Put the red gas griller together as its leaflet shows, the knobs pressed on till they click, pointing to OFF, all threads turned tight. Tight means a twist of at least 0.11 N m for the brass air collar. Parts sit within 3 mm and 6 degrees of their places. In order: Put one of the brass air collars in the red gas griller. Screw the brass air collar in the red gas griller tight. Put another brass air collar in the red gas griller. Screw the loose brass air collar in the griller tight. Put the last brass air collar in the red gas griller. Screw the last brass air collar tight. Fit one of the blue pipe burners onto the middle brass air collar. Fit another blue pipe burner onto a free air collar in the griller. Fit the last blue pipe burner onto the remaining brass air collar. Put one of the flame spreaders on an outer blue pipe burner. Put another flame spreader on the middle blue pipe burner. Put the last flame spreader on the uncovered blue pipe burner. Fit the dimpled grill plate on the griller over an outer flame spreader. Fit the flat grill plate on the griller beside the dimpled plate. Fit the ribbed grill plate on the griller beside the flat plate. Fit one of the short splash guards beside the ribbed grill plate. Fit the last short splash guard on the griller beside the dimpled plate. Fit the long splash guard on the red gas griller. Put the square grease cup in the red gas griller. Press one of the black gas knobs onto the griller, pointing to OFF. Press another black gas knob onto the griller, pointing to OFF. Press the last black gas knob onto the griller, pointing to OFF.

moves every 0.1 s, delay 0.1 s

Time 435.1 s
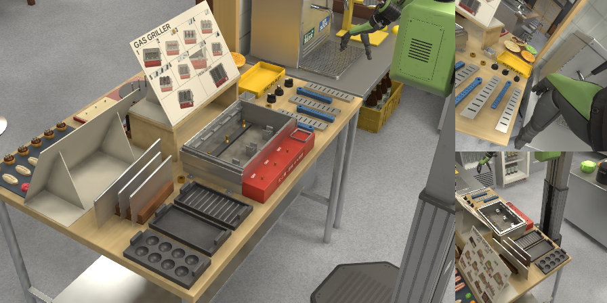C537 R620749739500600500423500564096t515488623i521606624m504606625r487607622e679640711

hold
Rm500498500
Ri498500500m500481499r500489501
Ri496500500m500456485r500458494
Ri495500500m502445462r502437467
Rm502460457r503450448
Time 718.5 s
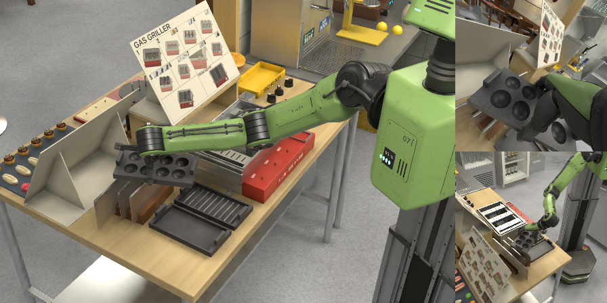C537 R449752568491599510517492598096t514497625i521615618m504616618r487616616e520709550

B500500422
B500500422
B500500426
B500500432
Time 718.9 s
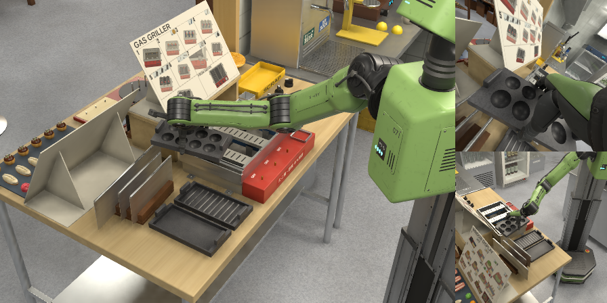C537 R472752603494599512539492592096t514497625i521615618m504616618r487616616e538709569

B500500440
R501495498 B500500450
B500500462
B499500474
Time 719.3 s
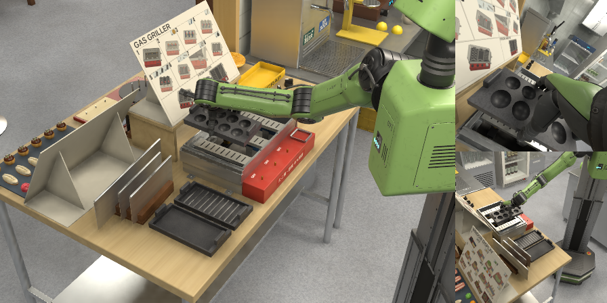C537 R494752624496599513553492584096t514497625i521615618m504616618r487616616e554709580

R500495497 B499500487
R500495497
Rt502536499
hold
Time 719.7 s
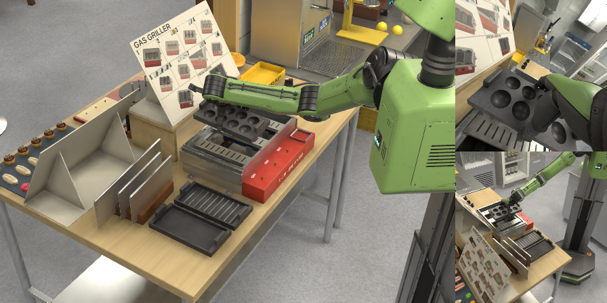C537 R499752627496599512556492582096t514497625i521615618m504616618r487616616e559709582

hold
hold
R497507496499499501500
R493519493497497502500
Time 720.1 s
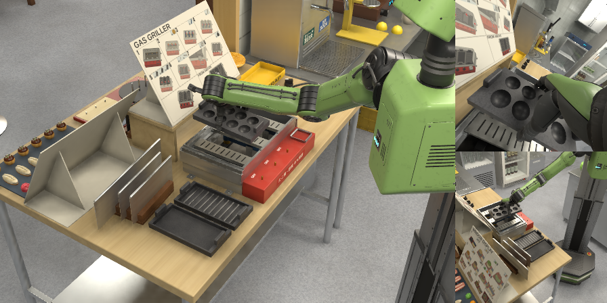C537 R498753627496599512556492582096t515497625i521615618m504616619r487616616e559709582

R491525492497497503500
R492523493497497503500
R496520495498498502500
R499515497498499501500
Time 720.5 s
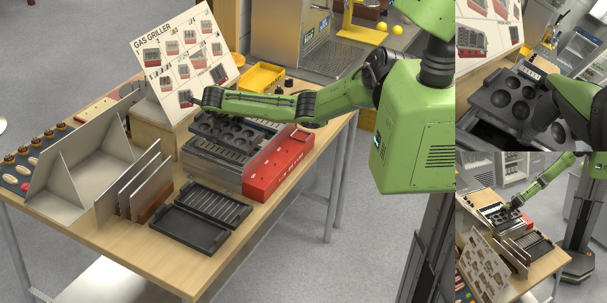C537 R494764624491599507553499585096t515497625i521615618m504615619r487616616e557712579

R501506499
R500499498
hold
hold
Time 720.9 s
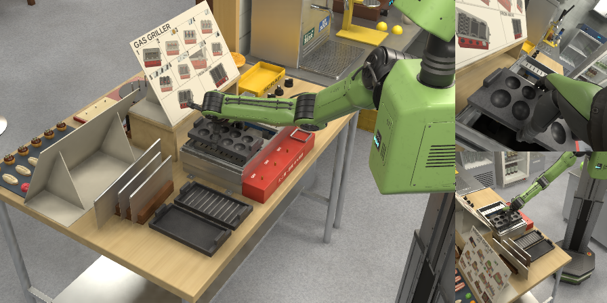C537 R494768624491599505552500585096t515497625i521615618m504615619r487616616e557713577

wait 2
R501495499501500500500
hold
R502495499
hold
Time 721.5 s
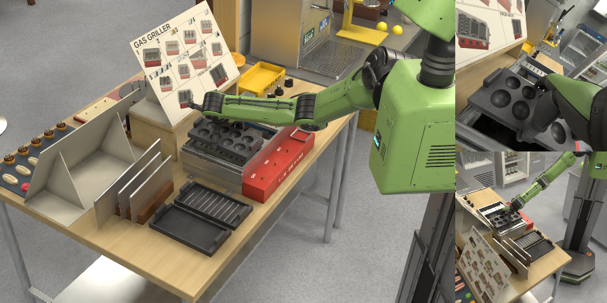C537 R494768624490599506552500585096t515497625i521615618m504615619r487616616e557713577

hold
hold
R500497498
R501500498
R501501499500500500500
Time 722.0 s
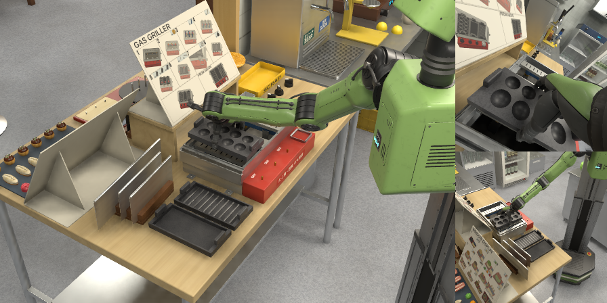C537 R494769624490599506552500585096t515497625i521615618m504615619r487616616e557713577

R501501499
R500499499
R501499498
R502498498501500500500
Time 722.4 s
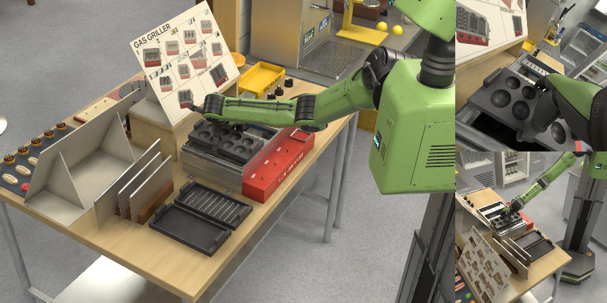C537 R494771624490599505552501585096t515497625i521615618m504615619r487616616e557713577

R504497497
R504496497
R504495497
R502497498500500499500t500536499
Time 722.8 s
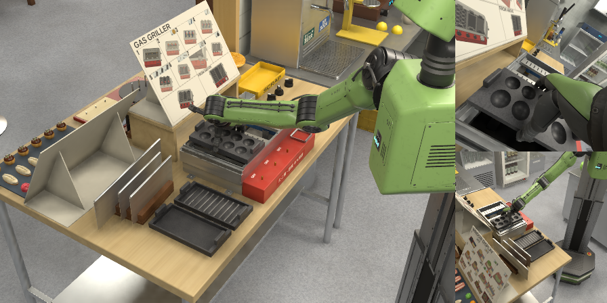C537 R495771624490599506552500585096t515497625i521615618m504615619r487616616e558714577

R502498498
R501499498499500498500
R501498499499500498500
R501498499499500498500
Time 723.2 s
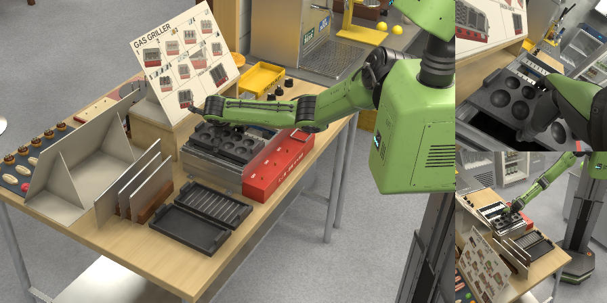C537 R495772624492600504552501585096t516497625i522615618m504615619r487616616e557714576

R501501499499500499500t499528500i500485505m500494501r500498501
Rt499509501i500495502m500498500r500499500
R502501499t500499500i500501500m500501500r500501499
R502501500t500498499i500502498m500502498r500502498
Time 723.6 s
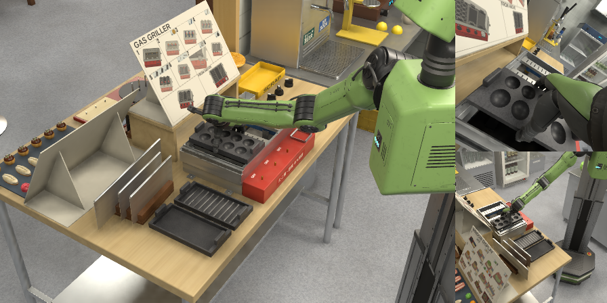C537 R496772624493600503552501585096t517496624i522616617m504616618r488616616e556713576

R502501501t499497498i500503497m500504497r500504497
Rt499497498i500504496m500505496r500505497
R500500501t499490497i499499502m500498503r500498502
R500500501t499490497i499499502m500498503r500497503
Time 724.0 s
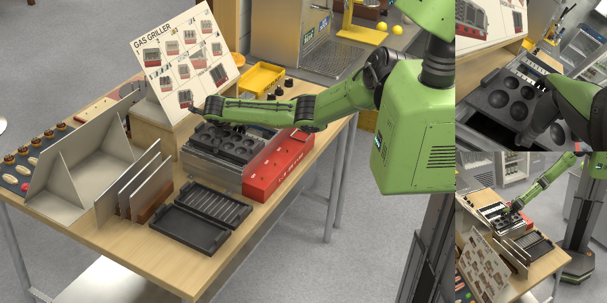C537 R496772624493600503552501585096t516491622i522620614m504620615r487620613e556713576

R501500501m500497503
R501500501500501499500i500495503m500496503r500497502
R501500501t500504501i500497501m500499500
R501500501500500500500t500498499i500498502m500498502
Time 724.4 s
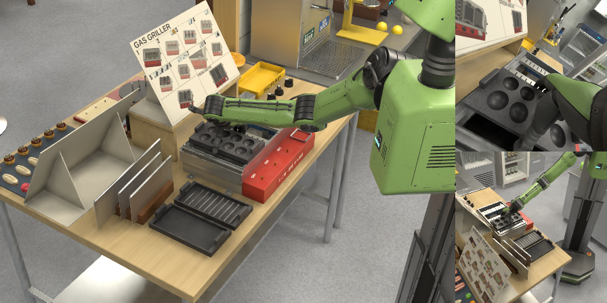C537 R497772625494600503553501585096t515482620i521616618m504616620r488616616e556713576

Rt500504501i500497501m500498500
R501499501t500516504i500490504m500493502
R501499501t500501500i500498501m500499500
Rt500508502i500495502m500497501r500495503
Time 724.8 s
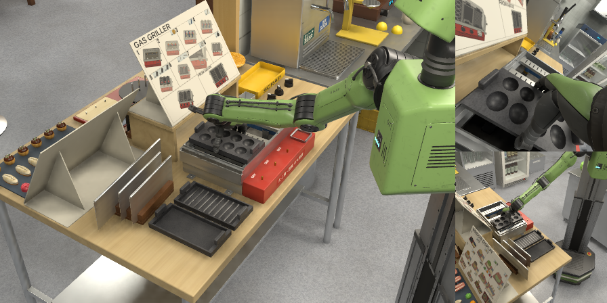C537 R497772625494600504553500585096t515488621i521610621m504611621r488615617e556713576

R501500501500500500500t500491497i500504499m500503500r500501500
Rt500490496r500501499
Rt500489496
Rt500497499
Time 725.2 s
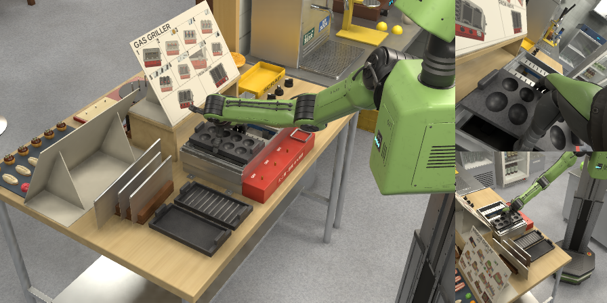C537 R497772625494600504553500585096t515479618i521613620m504614621r488614617e556713577

Rt500501501
R499500499t500503501
hold
R500501500
hold
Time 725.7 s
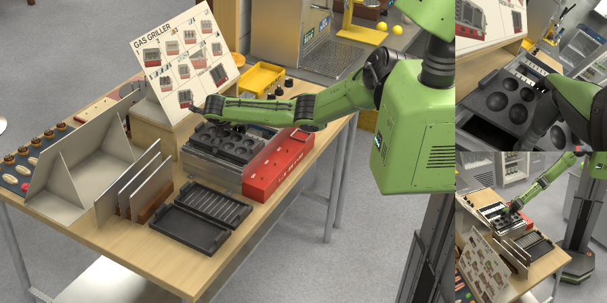C537 R497772625494600504553500585096t515480619i521614620m504614621r488614617e556713577

hold
hold
R497497502496502496500
R495495504491504492500
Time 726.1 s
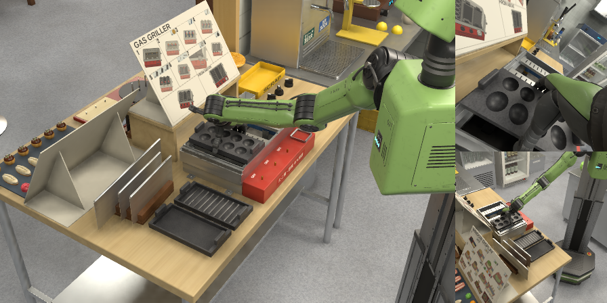C537 R497773625494600503553500585096t515480619i521614620m504614621r488614617e556713576

R494493504488505492500
R496493502489504493500
R497494498493502497500
R498497494
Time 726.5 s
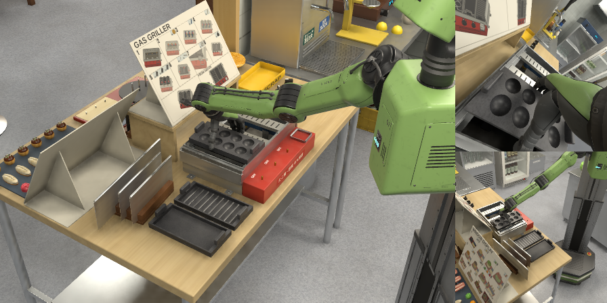C537 R495770626505599487558508581096t515480619i521614620m504614621r488614617e543705575

R497499491
R497499490501500501500
R495500489i500498501r500499501
R495500488501500501500
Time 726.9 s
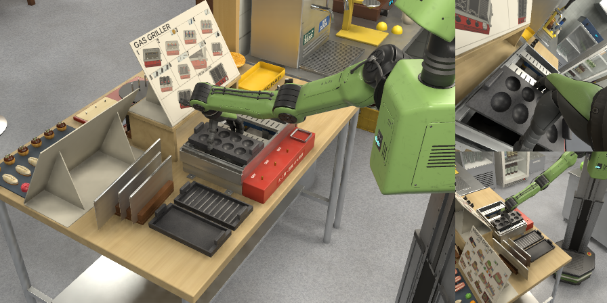C537 R494770624504599487558508581096t515480619i521616619m505616620r488616616e542705574

R496500488
R496500489501500501500i499497501m499497501
R497500492i499496501m499496501r499498501
R498500496
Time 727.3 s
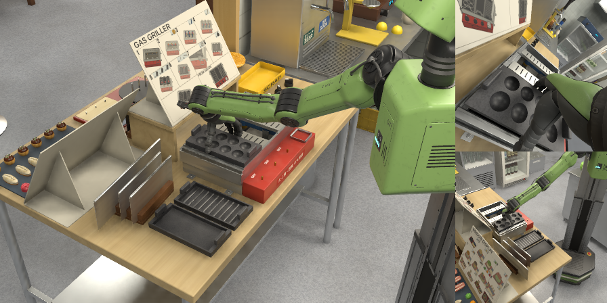C537 R492770620503599488558508581096t515480618i521615619m504616620r488616617e543707573

R500499503
R501494507499500499500m499496501
R500480505498500497500i500498501r501501500
R498468501498501496500i500501500m500501500
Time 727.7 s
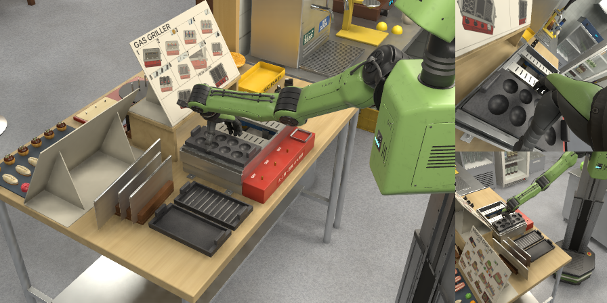C537 R493768621504599487558508581096t515480618i521612620m503612621r487614617e543706574

R498476498
R500491499499500499500
hold
hold
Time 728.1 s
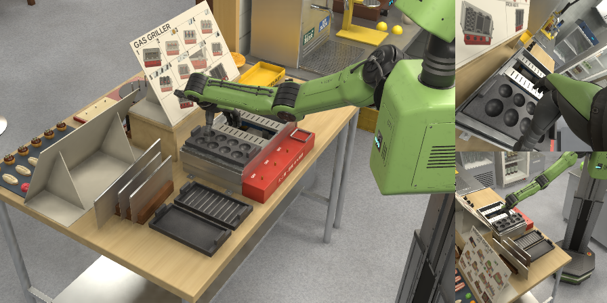C537 R492760621507599485559508581096t515480618i521613620m503614621r488615617e541703575

hold
hold
hold
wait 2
R500490500t500495497i500505496m501506496r500505496
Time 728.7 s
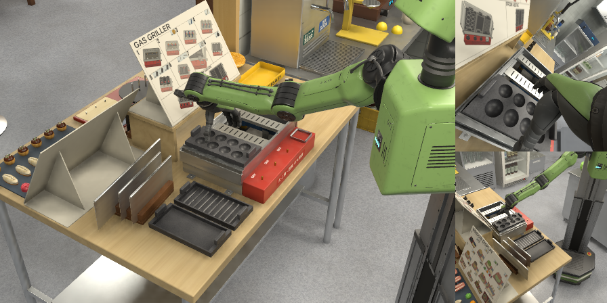C537 R492760621507599485559508581096t515480618i521613620m503614621r488615617e541703575

R500482500501500499500t499495497
R500485500t497496497
Rt500498499m500501499
Ri500501500
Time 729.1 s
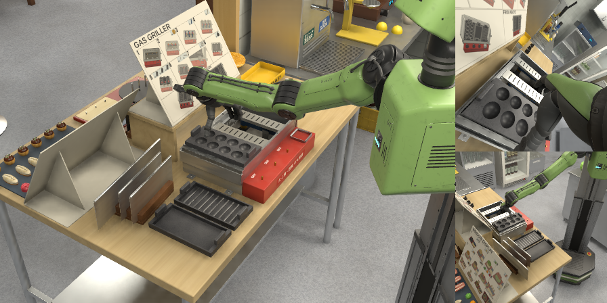C537 R492755621507599486559507581096t513475616i521618616m504619617r488620613e542703576

R500500500
Rt501500500
B500500508
B500500523
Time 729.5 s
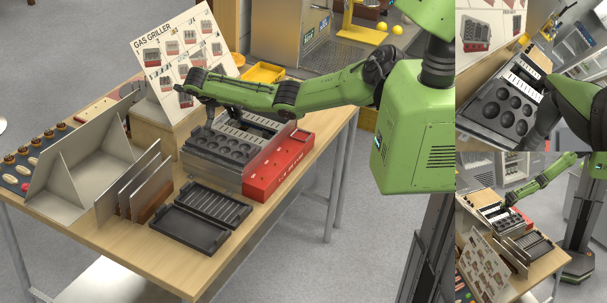C537 R492755621508599486559507581096t515475616i521619616m504619617r488620613e542703576

R499500498 B500500540
R498500497 B500500554
R498500497500500500500 B500500564
B500500571
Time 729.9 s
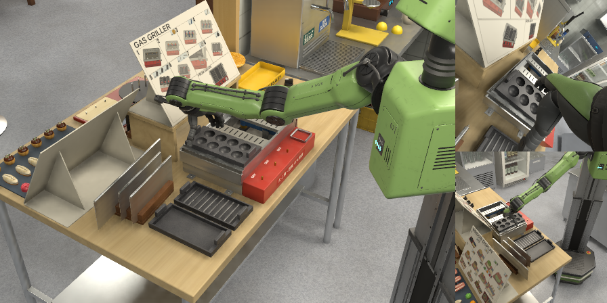C537 R476755605509599487548507587096t515475616i521619616m504619617r488620613e533703569

B500500573
B500500571
B500500564
B500500553
